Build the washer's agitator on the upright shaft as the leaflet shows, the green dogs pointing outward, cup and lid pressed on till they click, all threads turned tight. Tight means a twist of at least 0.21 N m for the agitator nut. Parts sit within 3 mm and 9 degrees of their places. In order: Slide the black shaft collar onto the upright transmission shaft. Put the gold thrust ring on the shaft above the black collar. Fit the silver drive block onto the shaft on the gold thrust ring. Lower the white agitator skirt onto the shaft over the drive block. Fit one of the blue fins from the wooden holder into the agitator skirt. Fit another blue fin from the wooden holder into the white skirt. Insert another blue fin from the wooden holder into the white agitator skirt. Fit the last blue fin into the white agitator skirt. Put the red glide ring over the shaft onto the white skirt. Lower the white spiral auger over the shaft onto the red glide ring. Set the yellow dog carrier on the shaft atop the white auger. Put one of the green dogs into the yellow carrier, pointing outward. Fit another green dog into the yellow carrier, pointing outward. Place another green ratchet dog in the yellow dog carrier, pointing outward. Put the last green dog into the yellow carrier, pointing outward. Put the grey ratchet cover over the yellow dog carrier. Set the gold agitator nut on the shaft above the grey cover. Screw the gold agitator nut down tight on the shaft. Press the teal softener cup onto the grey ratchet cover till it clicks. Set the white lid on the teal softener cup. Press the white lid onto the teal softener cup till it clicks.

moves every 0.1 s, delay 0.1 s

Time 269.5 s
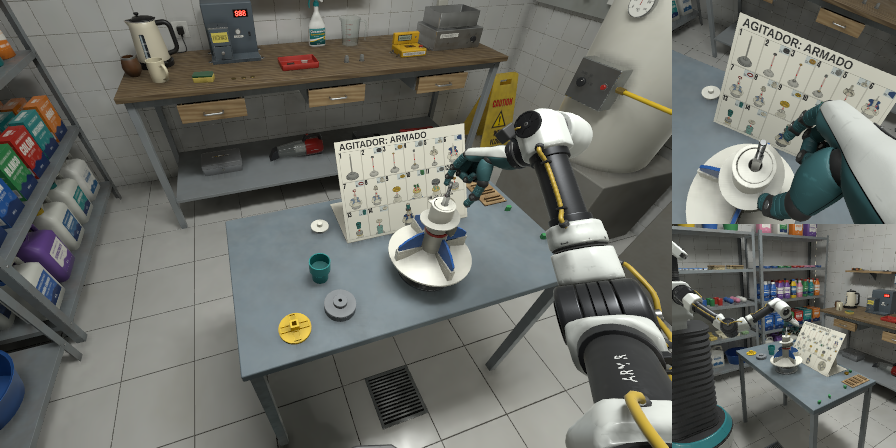C543 R571609392466593488471501596044t515506624i515588626m506543574r490540566l479539560e586588299 E482542

hold
R500479501501495498500t500511500i500490500
R498462501502490497500
R484454497501483497500t500511500i500490500
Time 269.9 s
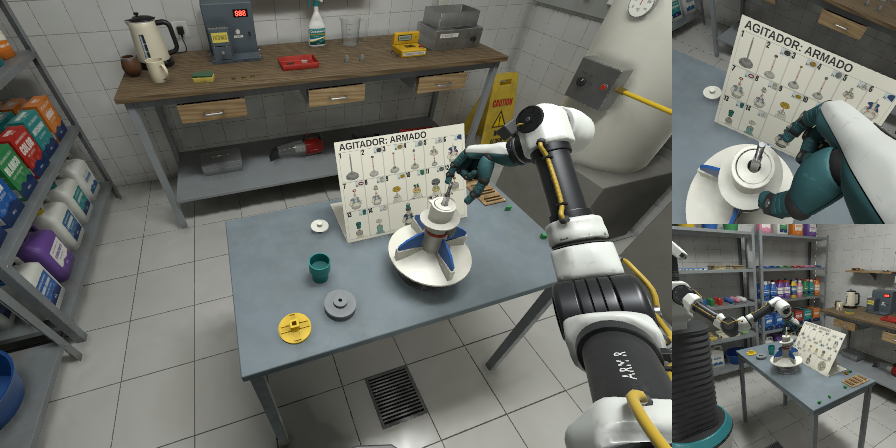C543 R572605392467594488467501595036t515512625i515582626m506543574r490540566l479539560e585587300 E482542

R467465488499477497500t500509500i500494500
R453486483496474498500t500501500i500494500
R447507480495473498500t500502500i500495500
R446524480495475499500t500502499i500495499
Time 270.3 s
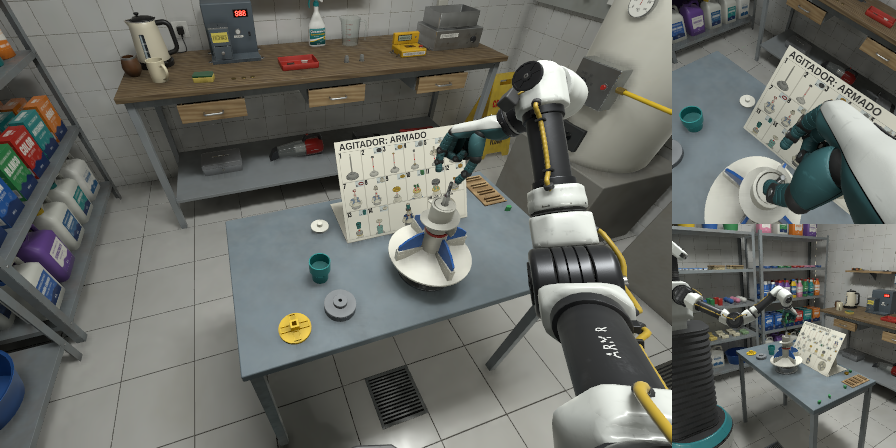C543 R560595388475594477442504581023t515520625i515573626m506543574r490540566l479539560e577581309 E482542

R448530481496476499500t501513498i502486497m500500498r500500498l500500498
R450534481497478500500t500503499i500495499m500501500r499500500l500500499
R451536481498479501500t499499501i499503501m500500501r500500501l501500500
R452537481499480501500t499495501l500500501
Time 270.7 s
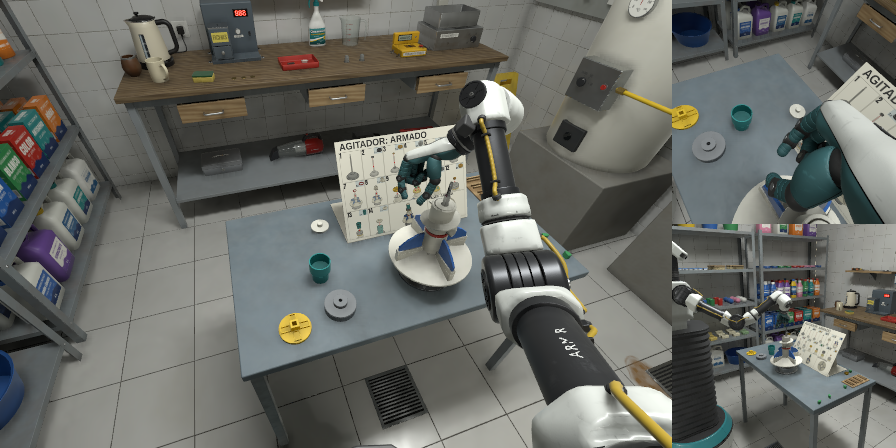C543 R541607381485593466420509559012t516527623i516564624m506544573r490540565l478539559e564587311 E482542

R452536481500480502500l500500501
R453536480501481502500
R453537480501481502500
R453537479502482502500
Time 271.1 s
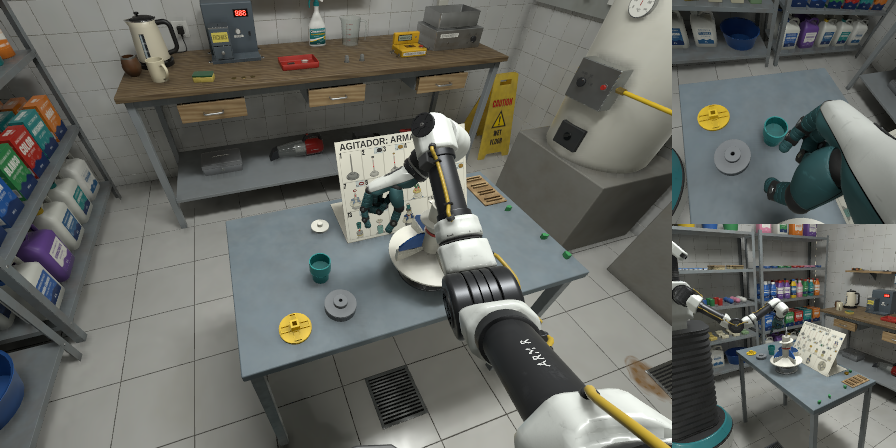C543 R523622374492593463407506536019t515523624i515570626m506543575r490540566l478539560e552595309 E482542

R453536478502482502500
R453536477502482502500
R454535477503481502500
R454535476503481502500
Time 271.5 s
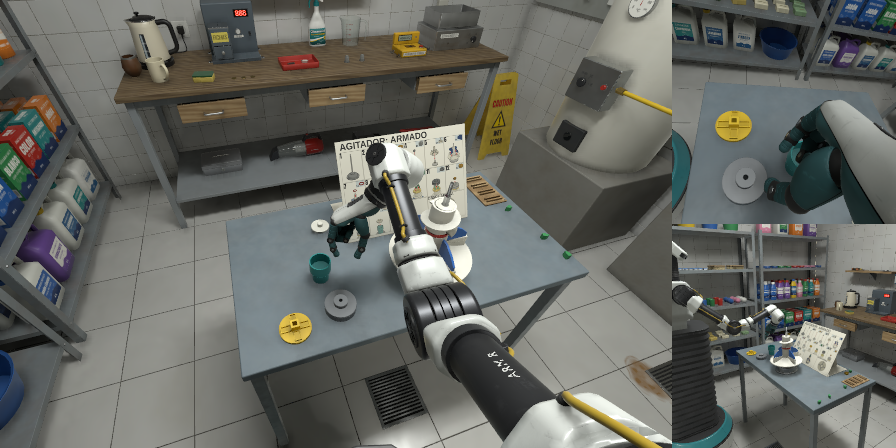C543 R506636367499593464401503513019t515523624i515570626m506543575r490540566l478539560e539601306 E482542

R454535475504482502500
R454534474504482502500
R455534474505482502500
R457532475505483502500
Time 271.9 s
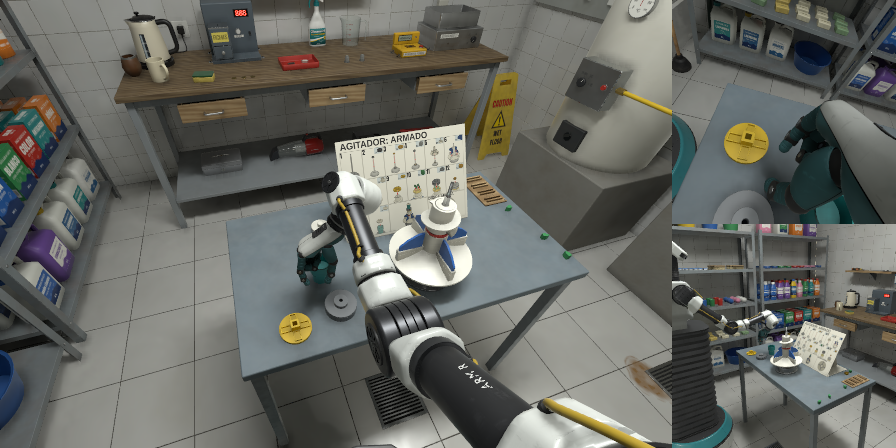C543 R489650358504595469401501488019t515523624i515570626m506543575r490540566l478539560e525604302 E482542

R462528477505485502500
R475517484
R489506493502496501500
R499500498
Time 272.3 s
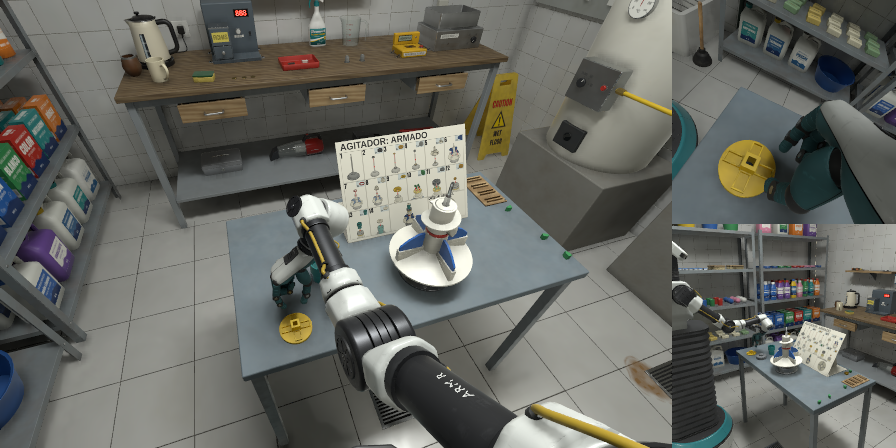C543 R477660351507597475404500472019t515523624i515570626m506543575r490540566l478539560e514604298 E482542

hold
hold
hold
R500508493
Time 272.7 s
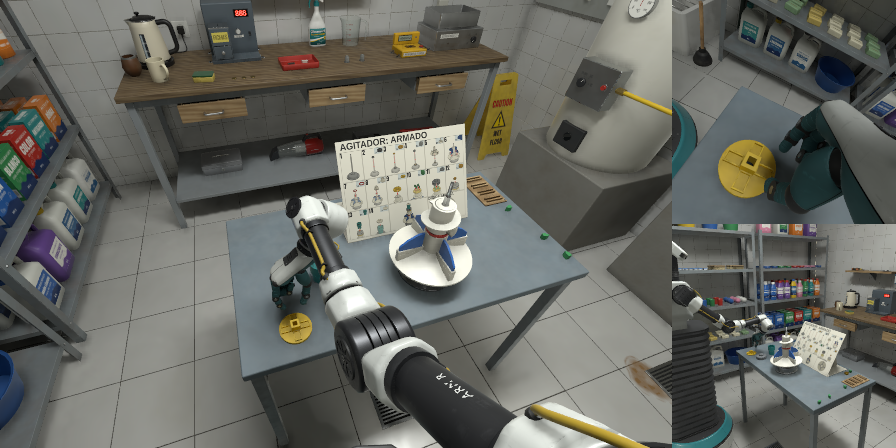C543 R476660351507597475404499472019t515523624i515570626m506543575r490540566l478539560e514604298 E482542

R500517486500500499500
R501523483
R500519486
R501515489
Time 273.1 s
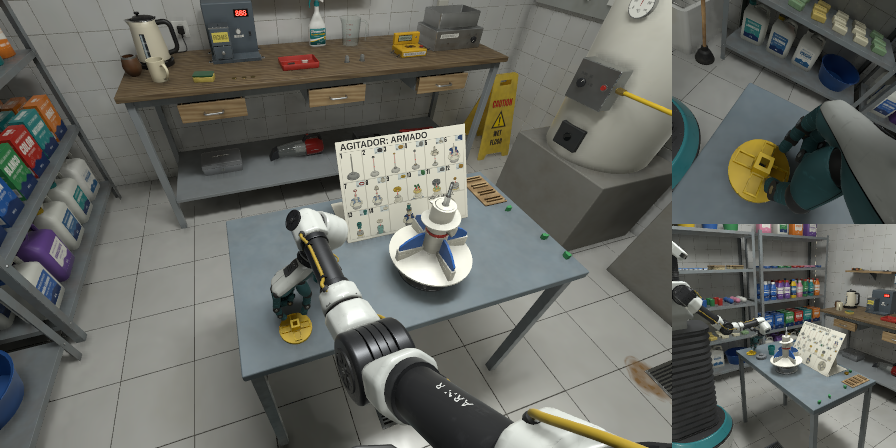C543 R477667347507597475404500472019t515523624i515570626m506543575r490540566l478539560e514607295 E482542

R501512491
R501507495
hold
hold
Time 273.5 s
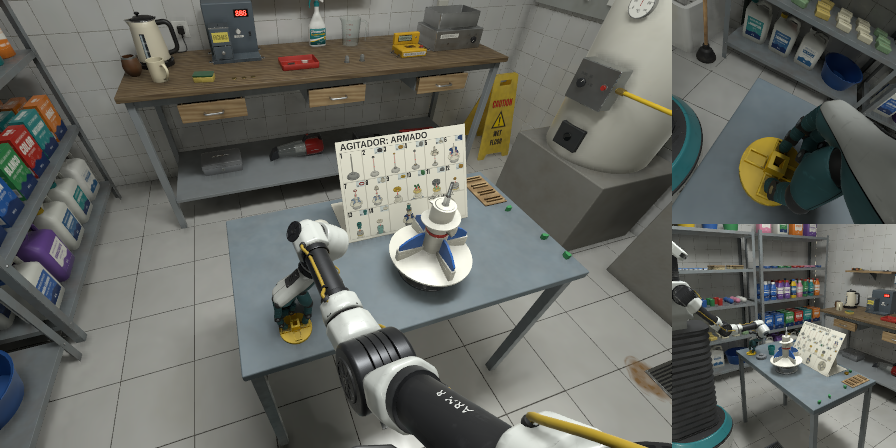C543 R477671345507597475404500472019t515523624i515570626m506543575r490540566l478539560e515609292 E482542

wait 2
Rt500506500i500493500
hold
Ri500493499
Rt500504500i501493500
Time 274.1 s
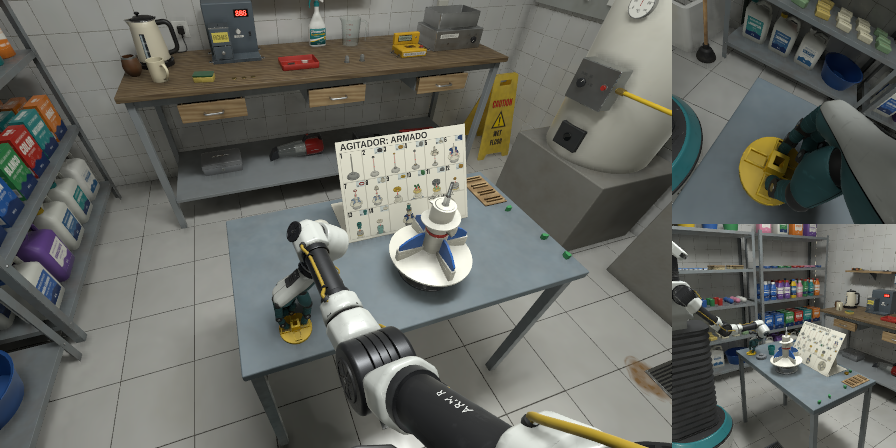C543 R477671345507597475404500472012t515527624i515565626m506543574r490540566l478539560e515609292 E482542

Rt500504500i501494500
Rt500501500i500498500
Rt501506498i501494497m500500499r500500499l501500499
Rt501512496i502489495m500500497r500500497l501500497
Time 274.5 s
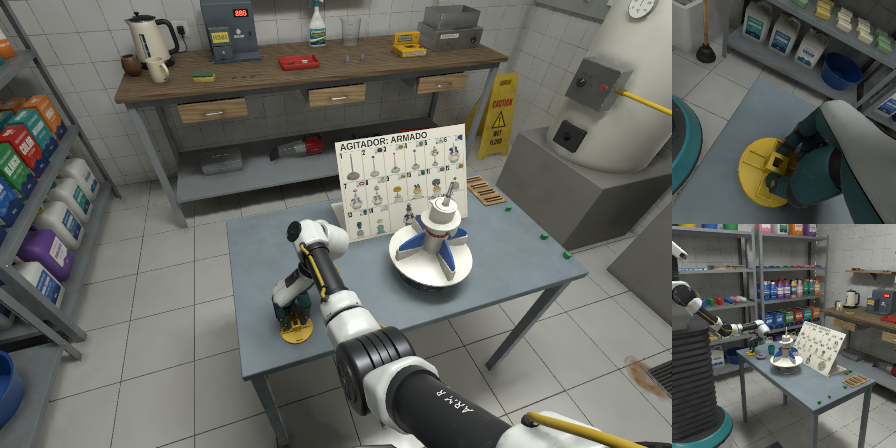C543 R477671345507597475404500472009t515528625i515561626m506543575r490540566l478539560e515609292 E482542

Rt501515496i502487495
Rt501514496m500500497r500500497l501500497
Ri502487496m500500497r500500497l500500498
Rm500500497r500500497l500500498
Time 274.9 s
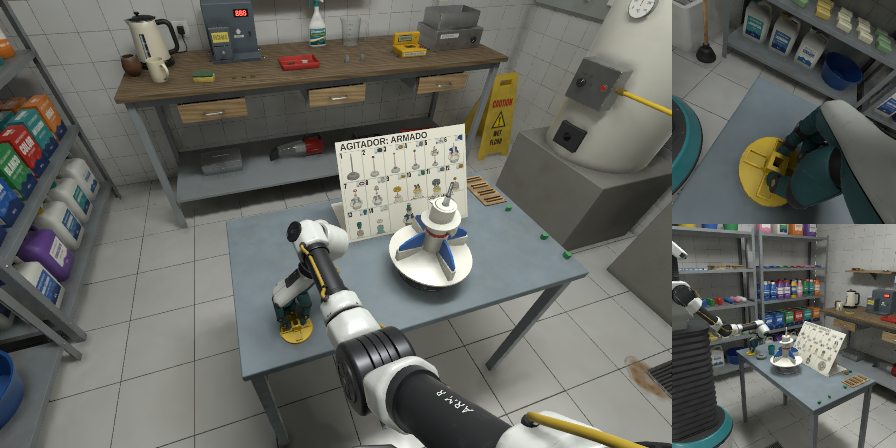C543 R477671345507597475404500472007t515530624i516561625m506543572r490540563l479539557e515609292 E482542

Rm500500497r500500497l500500498
hold
R499491499m500500497r500501497l500501498
R499480499
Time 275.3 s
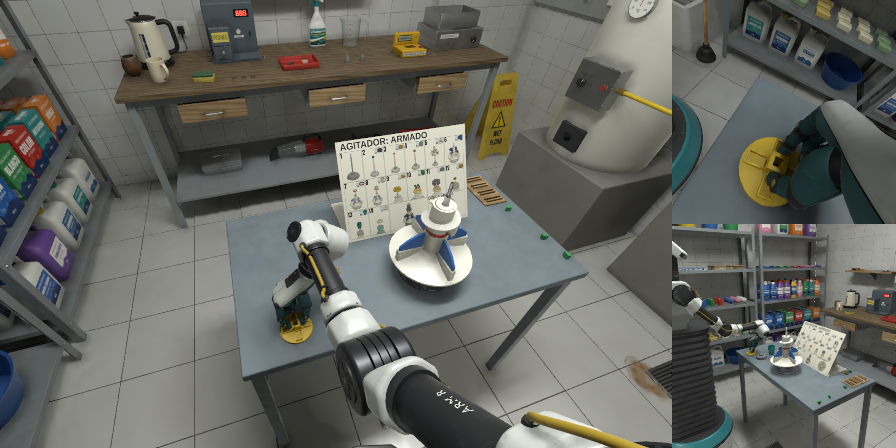C543 R477671345507597475404500472007t515530624i516561625m507544568r491540559l479540554e515609292 E482542

R504466502500503500500m500500497l500501498
R512455508500507500500m500500497r499501498l500501498
R524450516500512500500
R532451522500516500500
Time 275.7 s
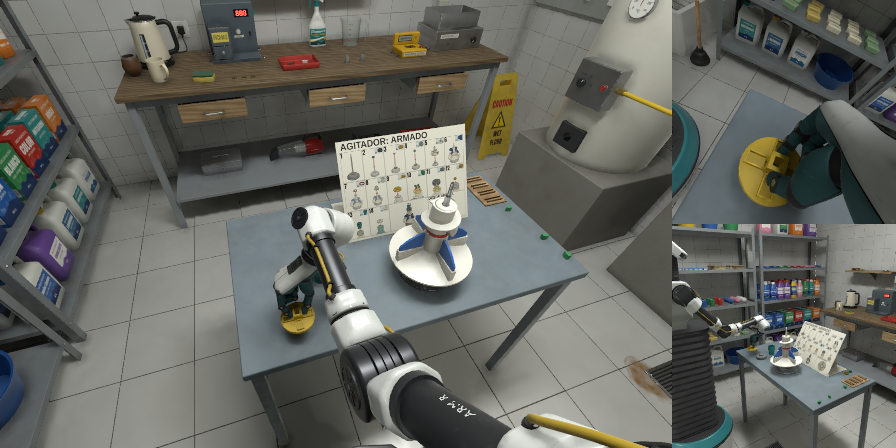C543 R480659347506597475403500477007t515530624i516561625m507544564r490541557l478541552e516611291 E482542

R538453526500519501500t502513496m500501499r500502499
R540454527499519500500
R541455526499519500500
R541455525499518499500
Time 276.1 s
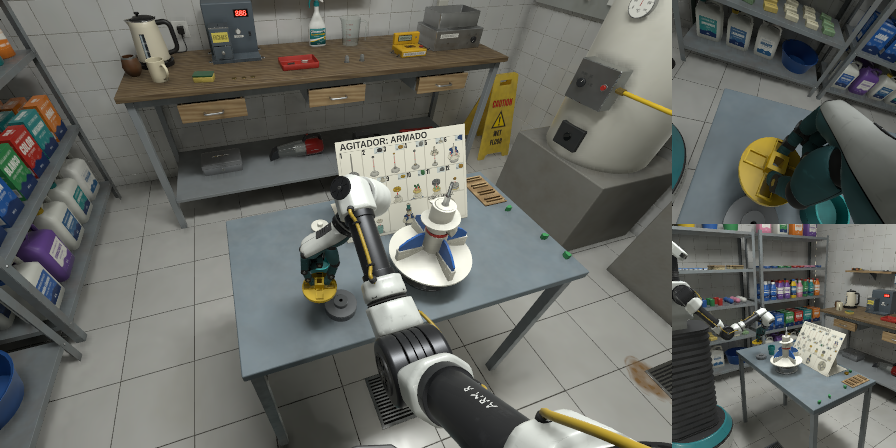C543 R492643355500597474400500498008t515530624i516561625m507545563r490543556l478541551e528611295 E482542

R542455524500518499500
R543454524500518499500
R543454523500518499500
R543455522500518499500
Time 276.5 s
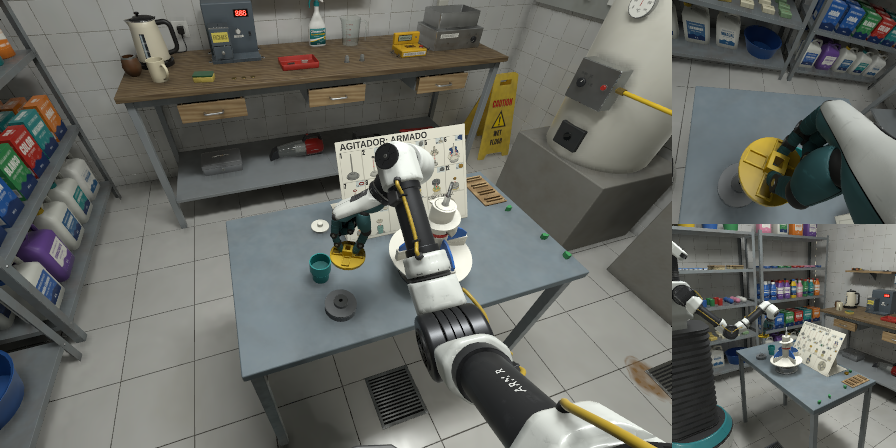C543 R510625366494597474403501525008t515530624i516561625m507545563r490543556l478541551e543607301 E482542

R543455521500519499500
R543456520500519499500
R544456520500520500500
R545456520500520500500
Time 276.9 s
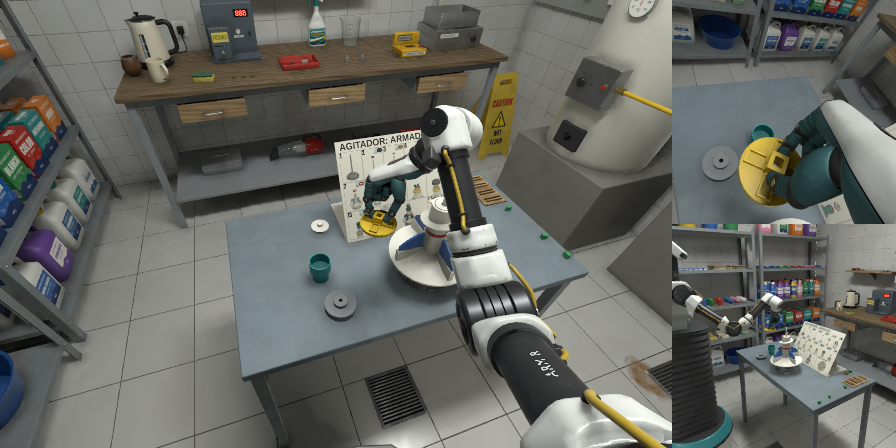C543 R526608374489597476412502548008t515530624i516561625m507545563r490543556l478541551e557599305 E482542

R547458519501521499500
R548459519501523499500
R550464519501524500500
R553469519501525500500
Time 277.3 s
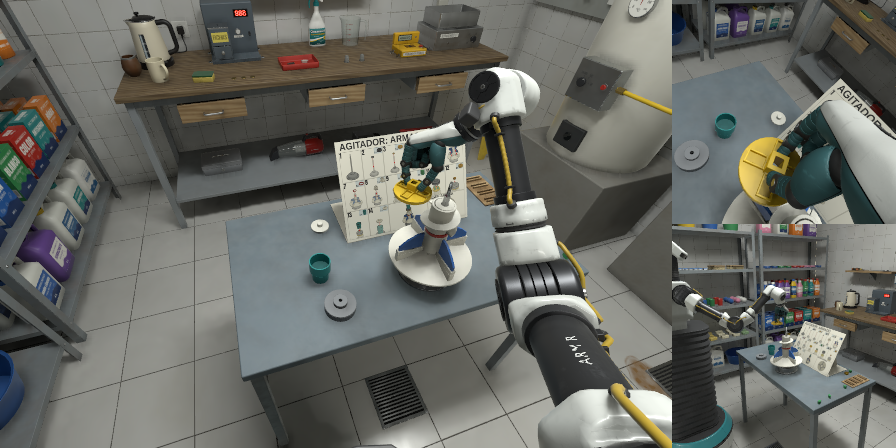C543 R544593382483597481429502571008t515530624i516561625m507545563r490543556l478541551e569589308 E482542

R557479520501525501500
R559490520501526501500
R557501518501524501500
R552508514500521500500
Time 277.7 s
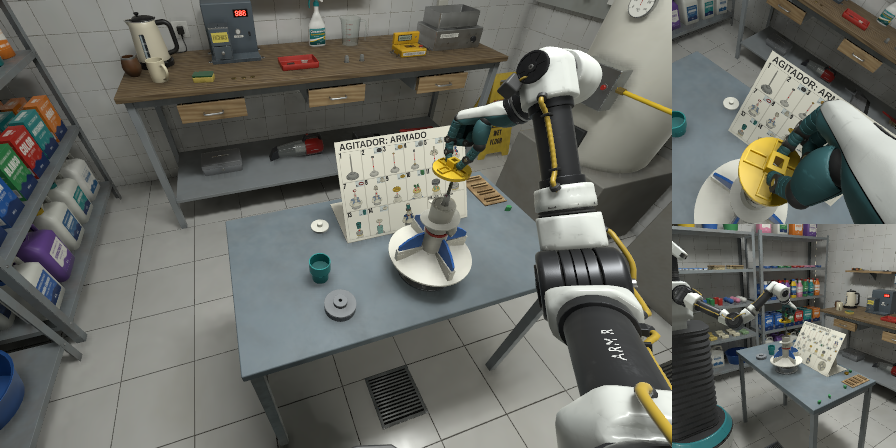C543 R566587390476596488456500590008t515530624i516561625m507545563r490543556l478541551e579581307 E482542

R538510509500515499500
R520506504500509499500
hold
hold
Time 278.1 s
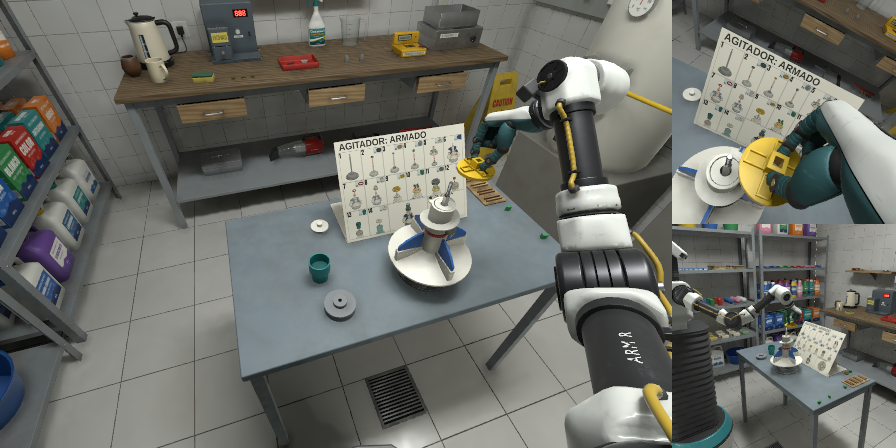C543 R579590394475596492473501596008t515530624i516561625m507545563r490543556l478541551e584579305 E482542

hold
R486499494501499500500
R473500490
R466502487501499500500
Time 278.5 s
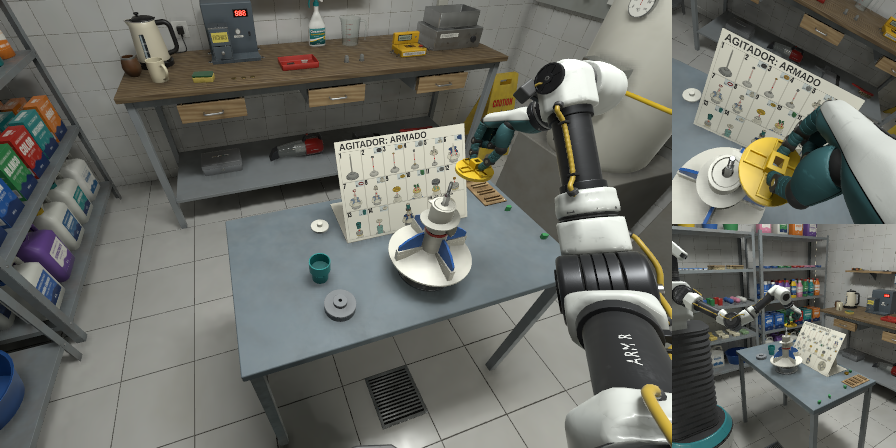C543 R576590393475597493473500596008t515530624i516561625m507545563r490543556l478541551e584580304 E482542

R469503489501499500500
R479506492
R488509495
R497508498
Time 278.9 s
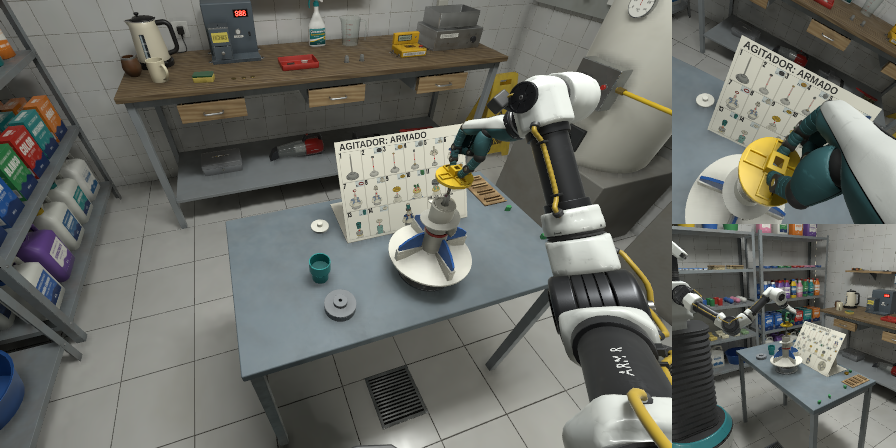C543 R566593390475597494472499596008t515530624i516561625m507545563r490543556l478541551e584586301 E482542

R499506499
hold
R499500498
hold
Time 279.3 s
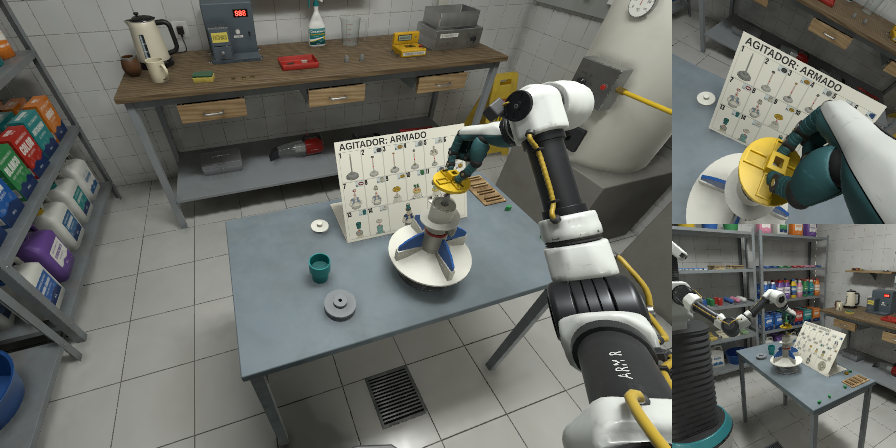C543 R566595390475597494472499596008t515530624i516561625m507545563r490543556l478541551e584588300 E482542

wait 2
R499507498
R499515498
R499520498
R499518499
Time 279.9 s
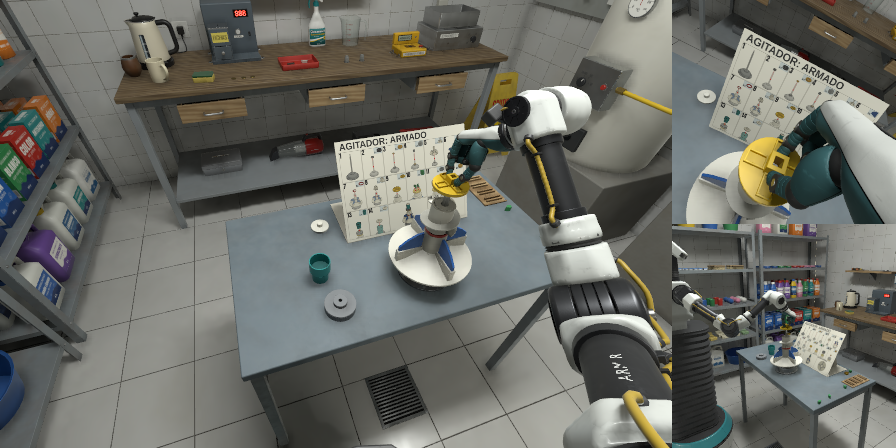C543 R566599390475597493472499596008t515530624i516561625m507545563r490543556l478541551e585589299 E482542

R499518499
R500518499
R500517499
R499514498
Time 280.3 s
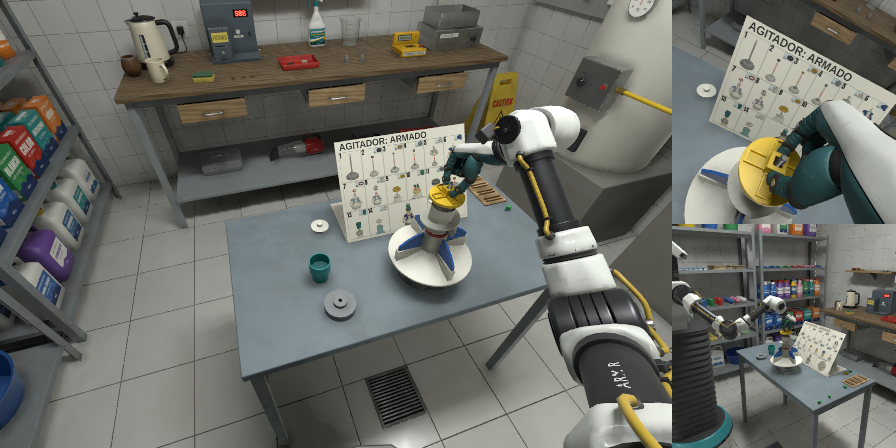C543 R566606390475597493472499596008t515530624i516561625m507545563r490543556l478541551e585592297 E482542

R499508498
hold
R499499499
hold
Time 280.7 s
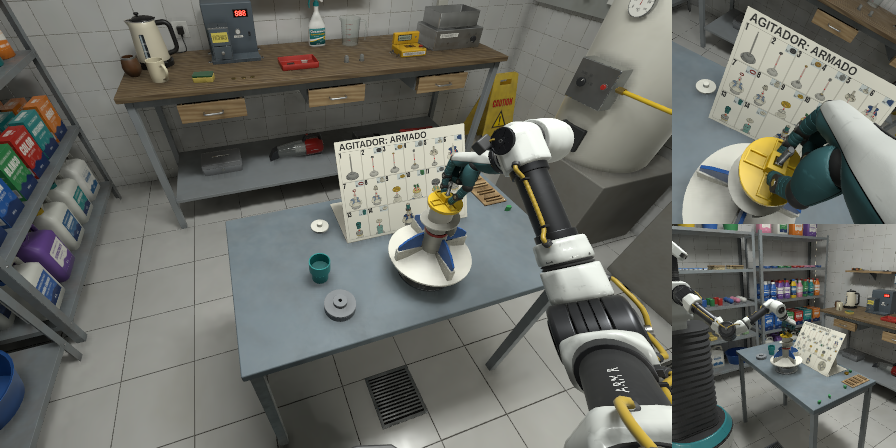C543 R566610390475597494472499596008t515530624i516561625m507545563r490543556l478541551e585593295 E482542

hold
Rt501507499i501493498
Rt500501500i500500501
Rt500498500i500502500
Rt500496500i500504500
Rt500493500i500508499m500500502r500499502l500499502
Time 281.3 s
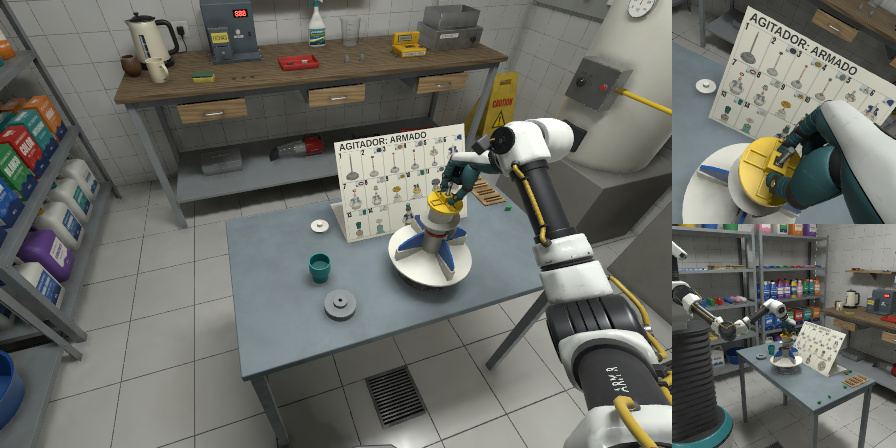C543 R566611390475597493472499596010t515528624i516563626m507545563r490543556l478541551e584593296 E482542

Rt500494500m500497504r500497503l501497503
Rt500498500m500498508r500498506l500498505
Rm500499507r500499504
Rm499501506l500500502
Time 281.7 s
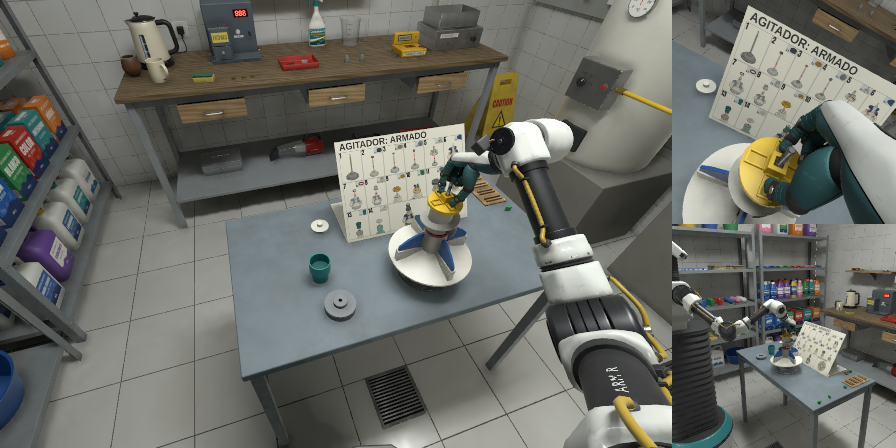C543 R566611390475597493472499596018t515523624i515570625m507542569r490540560l478539555e584593296 E482542

Rr500500502l501500502
Rr500500502
Rm500501501r500500502l501500502
R501492499r500500502l500500502
R505482500m500500501r500500502
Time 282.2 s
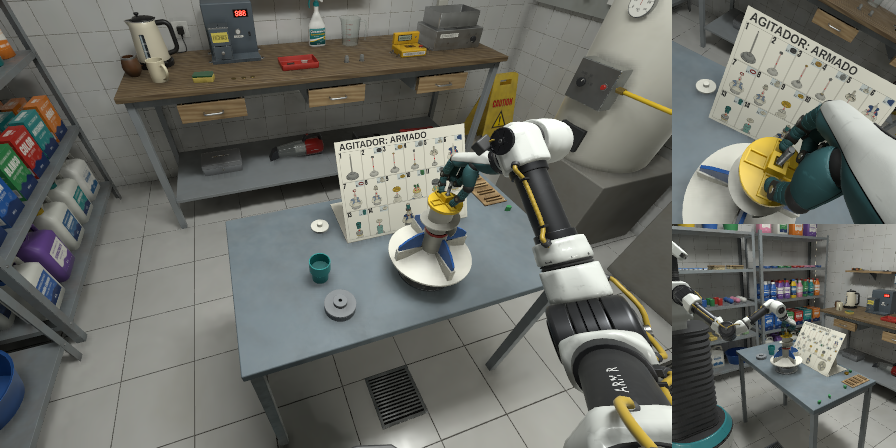C543 R566611390475597493472499596019t515523624i516571625m506543573r490540563l479539558e585593296 E482542

R509473501r500500502
R511470502
R509475501
R505485500
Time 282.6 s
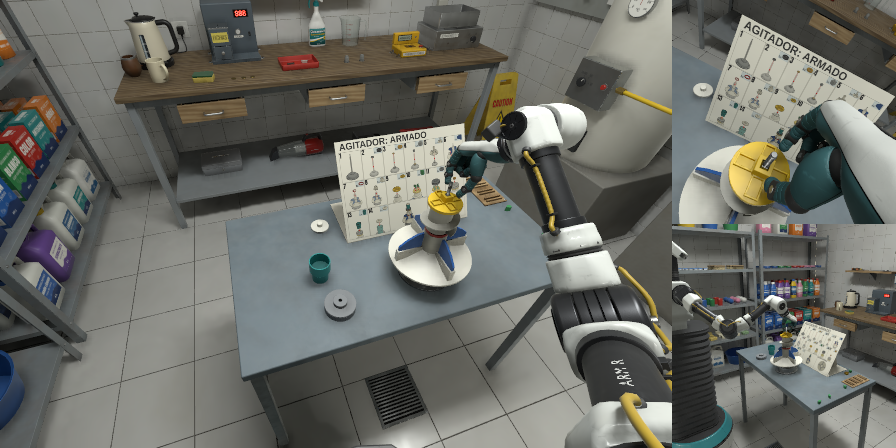C543 R569603391475597494472499596019t515523624i516571625m506543574r490540566l478539559e585589298 E482542

R501494499
hold
hold
R517510502499504501500t500504500i500496500
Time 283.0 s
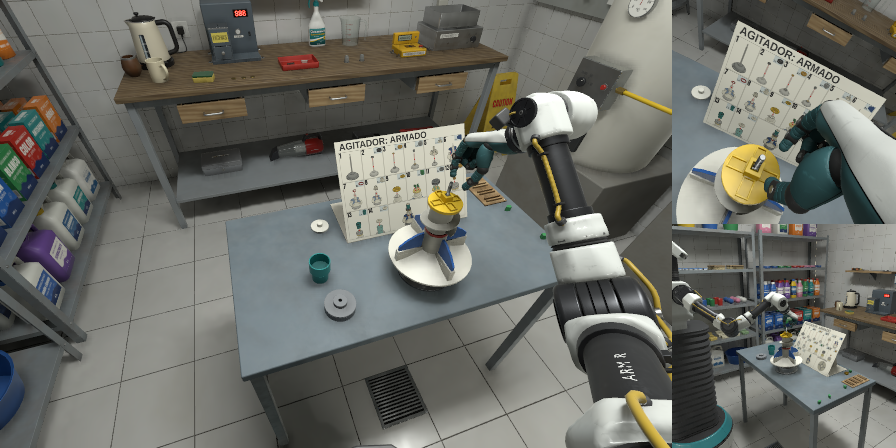C543 R570600391475597493472499596019t515523624i516571625m506543574r490540566l478539559e585588299 E482542

R534524504498508503500
R547539503496511505500t500504500
R546546499496512506500t500503499i500497499
R539550495497511507500t501515496i501485496m500500498r500500498l501501498
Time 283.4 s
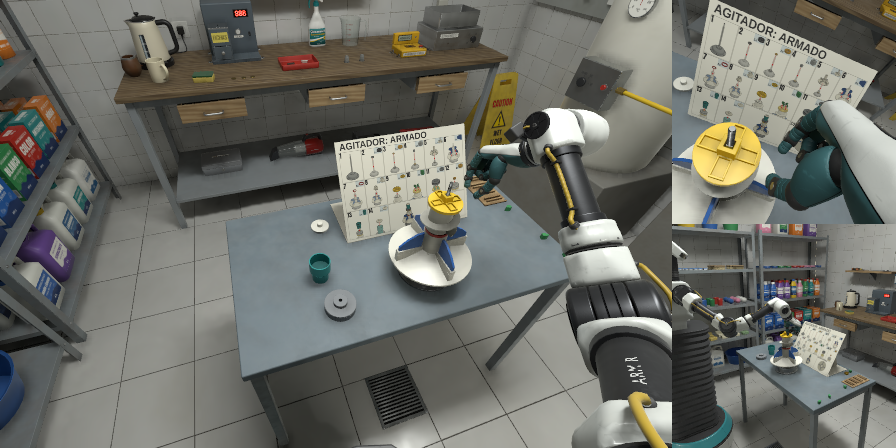C543 R580608393471596493480501598013t515527624i516568625m506543574r490540566l478539559e589587297 E482542

R529548492498509507500t500504499i500495499m500501500r499500500l501500500
R516531493499505505500t501514496i502487496m500500498r500500498l500500499
Rt500498501i500502501m500500501r500500501l500500501
R500500498t499492503i498508503l500500501
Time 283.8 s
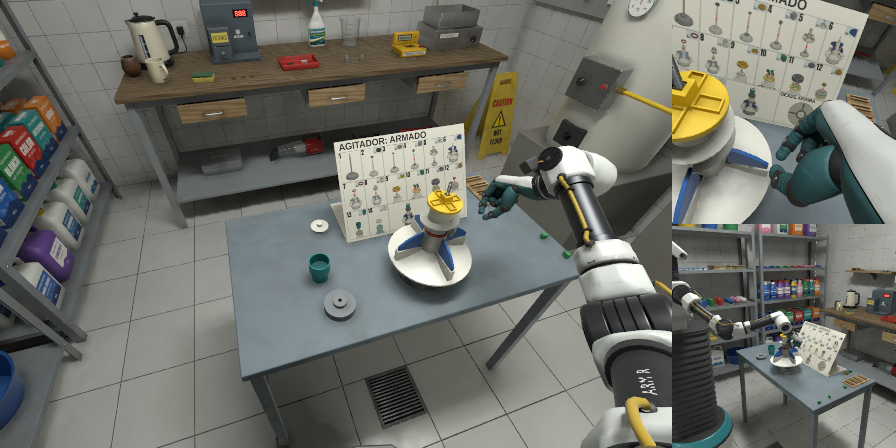C543 R592626391462592493491504600000t516539621i517555622m506543573r490540564l479539558e592588293 E482542

Rm500500502
Rr500500501
B500498500
Rt500499500 B501494500
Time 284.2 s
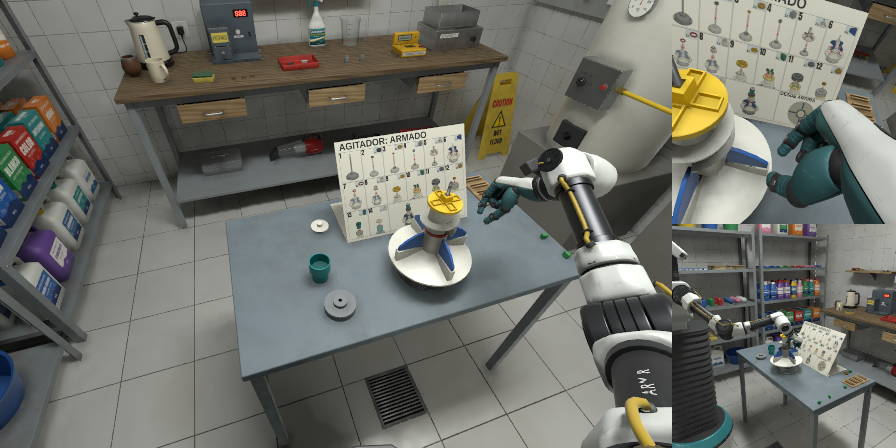C543 R592626391462592493491503600010t515529625i515565626m506543575r490540566l479539560e592588293 E482542

B502486500
B503478500
B504471500
B505465500
